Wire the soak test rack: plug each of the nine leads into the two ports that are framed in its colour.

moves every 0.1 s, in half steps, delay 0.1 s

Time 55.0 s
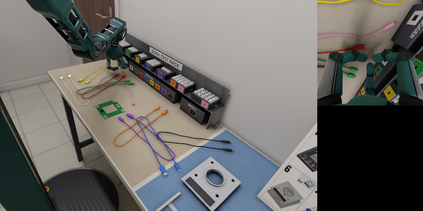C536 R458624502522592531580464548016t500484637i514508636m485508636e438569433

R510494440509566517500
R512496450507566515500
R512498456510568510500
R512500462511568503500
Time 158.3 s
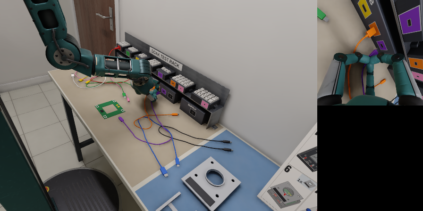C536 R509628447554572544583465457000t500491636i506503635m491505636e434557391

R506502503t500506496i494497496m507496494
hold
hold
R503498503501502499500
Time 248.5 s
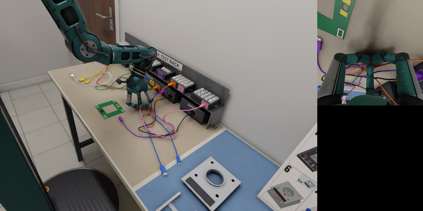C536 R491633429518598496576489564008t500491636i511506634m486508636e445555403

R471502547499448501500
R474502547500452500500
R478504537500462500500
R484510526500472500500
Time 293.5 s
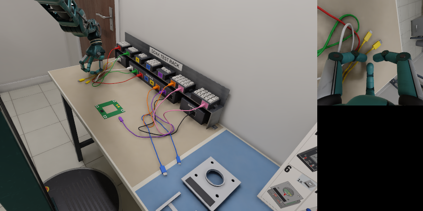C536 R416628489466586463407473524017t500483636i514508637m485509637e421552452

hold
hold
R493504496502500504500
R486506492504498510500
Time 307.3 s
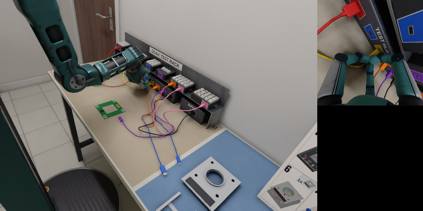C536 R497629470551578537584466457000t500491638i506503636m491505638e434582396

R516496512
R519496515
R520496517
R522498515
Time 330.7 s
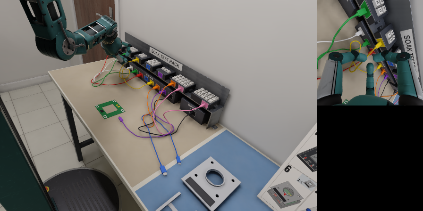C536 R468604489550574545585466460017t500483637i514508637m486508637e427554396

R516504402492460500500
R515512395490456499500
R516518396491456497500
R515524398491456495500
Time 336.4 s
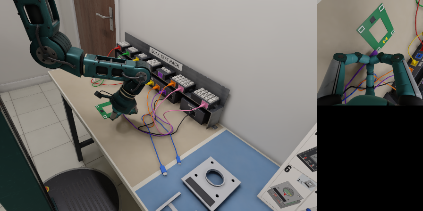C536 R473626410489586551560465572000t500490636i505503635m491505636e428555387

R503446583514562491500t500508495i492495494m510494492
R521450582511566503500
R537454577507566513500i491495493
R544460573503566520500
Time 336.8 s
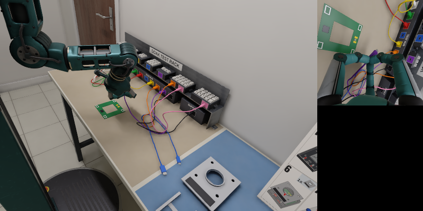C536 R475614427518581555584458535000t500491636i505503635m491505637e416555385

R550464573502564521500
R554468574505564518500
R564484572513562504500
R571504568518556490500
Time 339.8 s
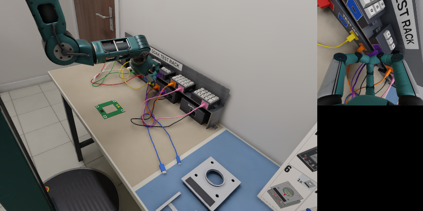C536 R506609458555573541581465452000t500491636i505503635m491505637e432554392

R506498506
R509498508
R514498511t500507496i493496495m509495494
R519498515t500508495i492496494m510494492
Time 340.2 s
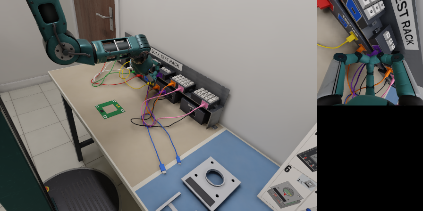C536 R507609458555573541581466452000t500491636i505503635m491505637e433554392

R523496517i491495493m511494491
R526494519
R530494521
hold
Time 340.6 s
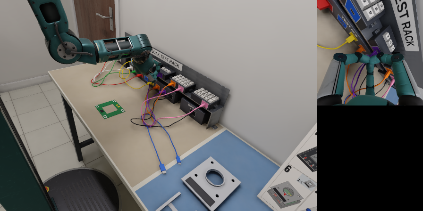C536 R507609459554574540581466452001t500490636i505503635m491505636e435554394

R524498518
R516500510t500509495
R506500503
R500502497
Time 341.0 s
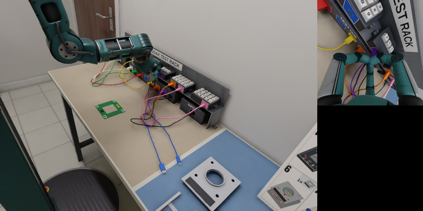C536 R508609459555573541581466452001t500490636i505503635m491505636e436554394

R496502496
R496502496
R496500496t500507495i493496494m510494493
Rt500508494i492495493m511494491
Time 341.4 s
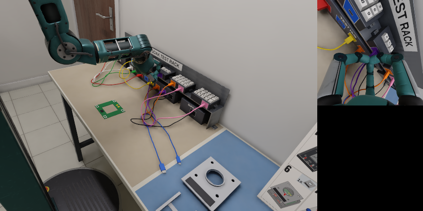C536 R508609459556572541581465452000t500491637i505503635m491505637e434554393

Rt500509494i491495493
hold
Rt500505495i495497495m507496493
R493502496t500498498i503502499m500500497
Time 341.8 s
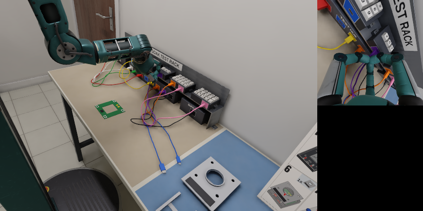C536 R508609459556572541581465452000t500491637i505503636m491505637e434554393

R490502493t500493499i509505500m495503499
R487498490t500492501i509505502m493504501
R486494489t500495501
R481490485m497501501
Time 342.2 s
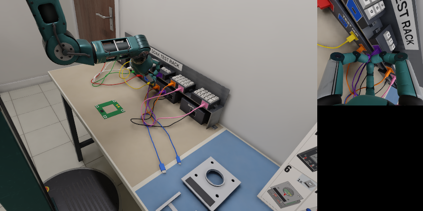C536 R506609458555573541581466452012t500485636i512507635m488507636e432554392

R470478474
R461468468
R471476478
hold
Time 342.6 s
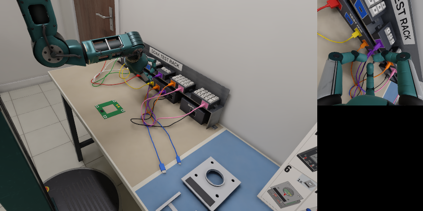C536 R500605453555573541581465452017t500483636i514508637m485508637e425555387

hold
hold
hold
hold
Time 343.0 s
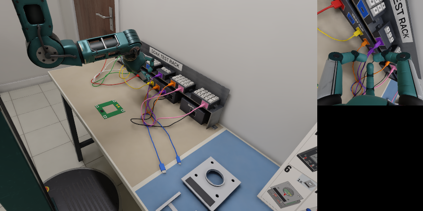C536 R498604452555573541581465452017t500483636i514508637m485508637e424555386

R501500473500514503500
R504502443500530503500
R508500419502544504500
R511500405502552507500
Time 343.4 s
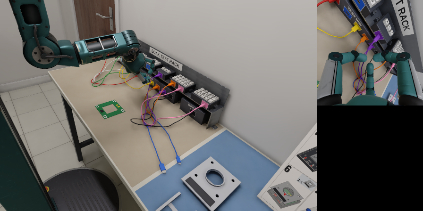C536 R499604446558573535576467444017t500483636i514508637m485508637e421555385

R511500397502556507500
R512502395502556507500
R512508398502556507500
R513516399502556507500
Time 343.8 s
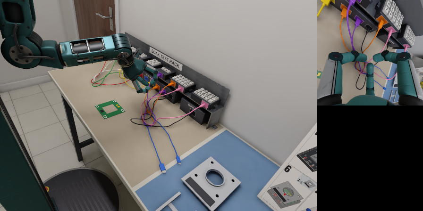C536 R502604423563576511549472418017t500483636i514508637m485508637e411554382

R513524399500556506500
R512532401500556506500
R514536402502554507500
R514534402502554507500
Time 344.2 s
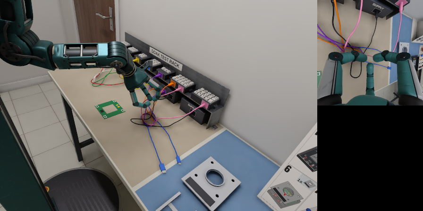C536 R504609401559580487513475404017t500483636i514508637m485508637e407553384

R514534402500554508500
R514534402500554508500
R515534401500552506500
R515534404500552506500
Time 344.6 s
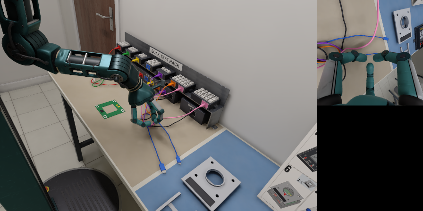C536 R507617379544583467475476406017t500483636i514508637m485508637e412554387

R512534415500546506500
R511532430500536506500
R508530452499526504500
R505524469500518503500
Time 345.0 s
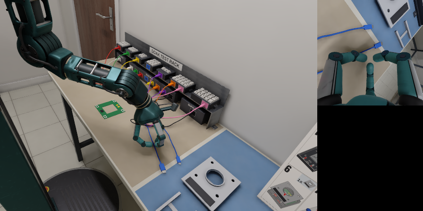C536 R509624360527585456447475419017t500483636i514508637m485508637e421555387

R503514486
hold
hold
R500500500
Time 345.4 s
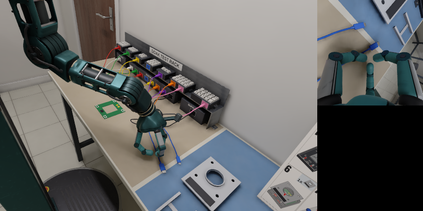C536 R509628356522586454440474424017t500483636i514508637m485508637e425555386

R501502499500502500500
R506504494499506499500
R514508488499510499500
R522514480499516499500
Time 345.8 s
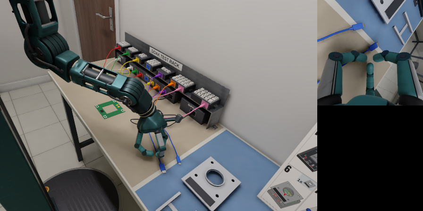C536 R510629355521585452438474426017t500483636i514508637m485508637e426555386

R525518477497522500500
R519520483497518500500
R510520490
R503516494500502500500
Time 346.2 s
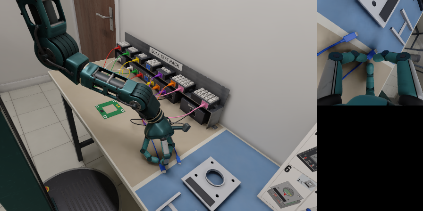C536 R514633350515585449429473435017t500483636i514508637m485508637e433554384

R500512500
R499508501
hold
hold
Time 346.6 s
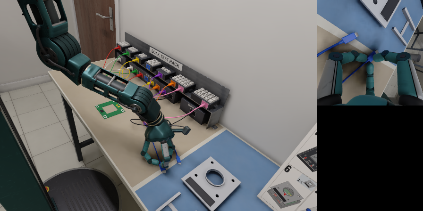C536 R514634350515585449429473435017t500483636i514508637m486508636e435554383

Rt500503500i497498500m502499500
R500506500t500505500i495497500m504498500
Rt500505500
Rt500504500i495497499m504498500
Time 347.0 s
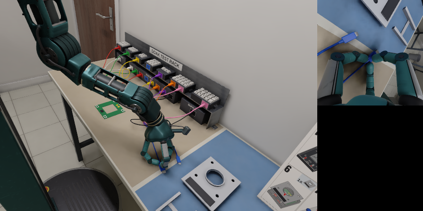C536 R514635350515585449429473435011t500487636i511506637m487507636e435554383

Rt500504500i495497500m504498500
Rt500499500m499500500
Rt500500499i500500499m501500499
Rt500503498i496498497m505497497
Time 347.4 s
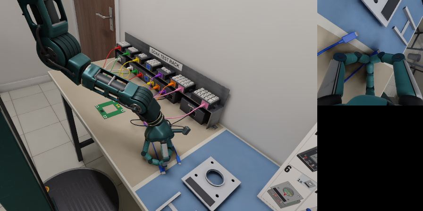C536 R514635350515585449429473435005t500489637i507504637m488507637e435554383

Ri497498497m505497497
Rt500503498i497498497m505497497
R503496500t500504497i497498497m505497497
R503488500i496498497m506497496
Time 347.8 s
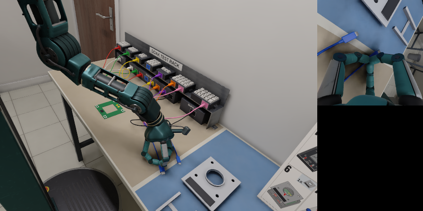C536 R514635350515585449429473435002t500490636i505503635m490506635e435554383

R500480500t500505497i496497497m507496496
R499476501t500504498i497498498m505497497
R497478500t500503498i498499499m504498498
R500484500
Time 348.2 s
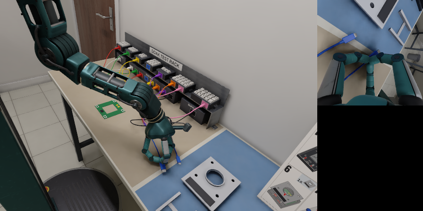C536 R515631350515585449429473435002t500490636i505503635m490506636e433554384

R501492499i498499498
Rt500504497
R500500500
hold
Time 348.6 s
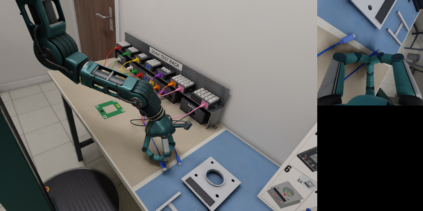C536 R515629350515585449429473435002t500490636i505503635m490506636e433554384

R497496503500498500500
R486482514500486500500
R469464529500472500500
R454448542500458500500
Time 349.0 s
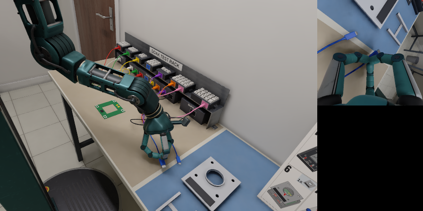C536 R513626352519585450434473430002t500490636i505503635m490506636e430555384

R446436551500448500500t500505497i497498497m506497496
R443436559500442500500i496497497m507496496
R445440566500440500500t500506496i495497496m508495495
R448448572500438500500t500507496i494496495m509495494
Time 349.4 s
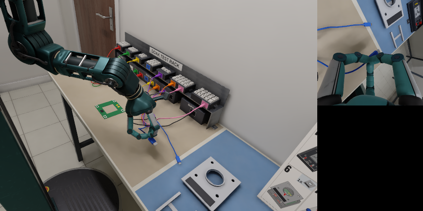C536 R502613364537584461466473410002t500490636i505503635m490506636e413554389

R449456579501436501500t500508495i493496494m510494493
R449458582501436501500m510494492
R452460582501436501500t500508494
R459472583503438511500
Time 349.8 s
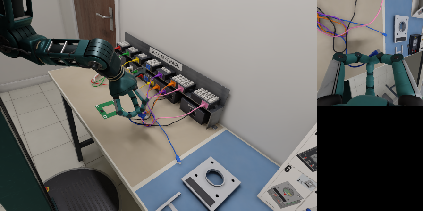C536 R491603382550585482511474404002t500490636i504503635m490506636e401552393

R466488584505442521500
R472504590503450520500
R472518595499456513500
R469524598497460506500
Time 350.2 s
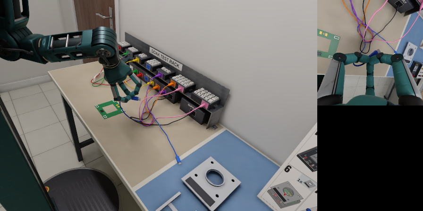C536 R483601401543590503550478416001t500490636i504503635m490506636e401552388

R467524598499462501500
R467524598500464497500i492495493
R472526598503466494500
R481528598506468494500
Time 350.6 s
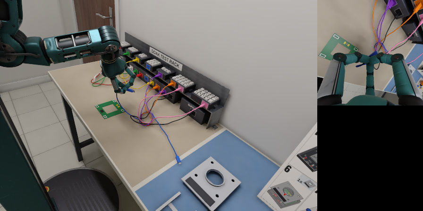C536 R476606423542590513571476434000t500490636i505503635m491505635e403552379

R491532599506472494500
R501536600506476494500
R506538600506478494500
R509538600507480493500
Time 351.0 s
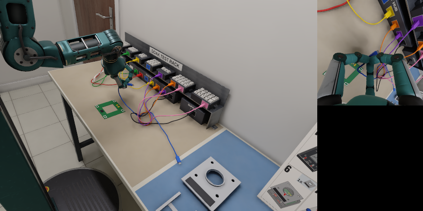C536 R474613444542588524582475448000t500490636i505503635m491505635e413554378

R513538599507480493500
R525540593510480490500
R536542587514480486500
R538540573515480484500
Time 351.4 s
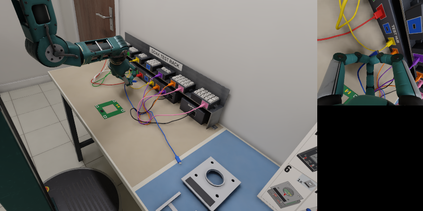C536 R478622465544583535587471460000t500490636i505503635m491505635e425555388

R539534557514482486500
R535524539510490490500
R527512526504496496500
R514504514t500507496i493496495m508496495
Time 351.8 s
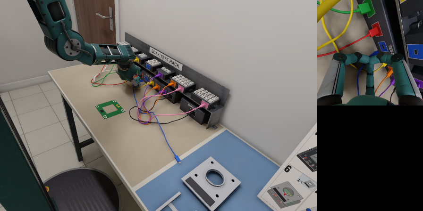C536 R486628477547575546588466466000t500490636i505503635m491505635e433554398

R506500506t500506497i495497496m506496496
hold
Rt500506496
hold
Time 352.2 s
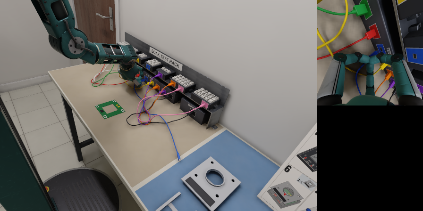C536 R488628478547575546588466466000t500490637i505503635m491505636e436553400

hold
R486494489i495497496
R473486477t500501498i501500499m502499498
R464482471t500495500i507504501m497502500
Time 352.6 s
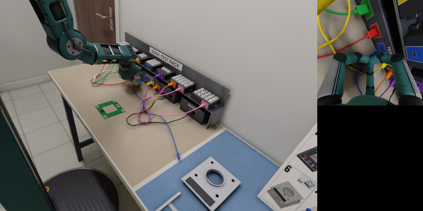C536 R486628476547575546588466466000t500490636i505503635m491505636e434553399

R464480471t500493500i509505501m494503501
R470484477
R480490483
R489496492
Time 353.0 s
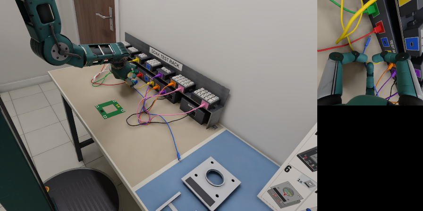C536 R479624471547575546588466466015t500484636i513507636m486508637e427555391

Ri501501500
R500500500
hold
R501500496499502501500
R502502474493508510500
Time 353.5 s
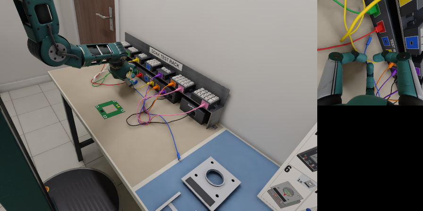C536 R478623470547575546588466466017t500483636i514508636m486508637e426555389

R503504453486516517500
R502504452485518519500
R502502463488514516500
R502502480
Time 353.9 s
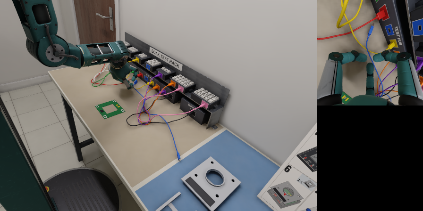C536 R478624462543583536588472461017t500483636i514508636m486508637e425555388

R501500493497502503500
R500500500
hold
hold
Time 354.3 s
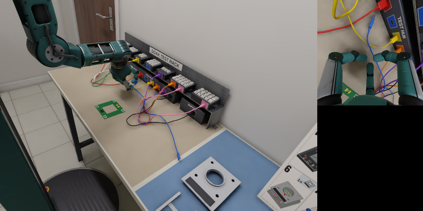C536 R478624459540586532587474459017t500483636i514508636m486508637e425555388

hold
R505504515500494500500
R506508534501488499500
R509512548500482500500
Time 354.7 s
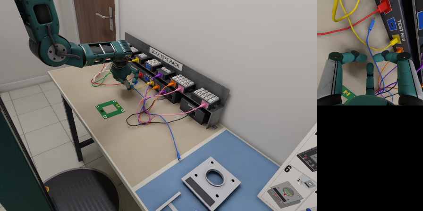C536 R479625462540586533589474461017t500483636i514508636m486508637e426555389

R513516559500478500500
R514516563500476500500
R514516561500476500500
R512522548500482500500
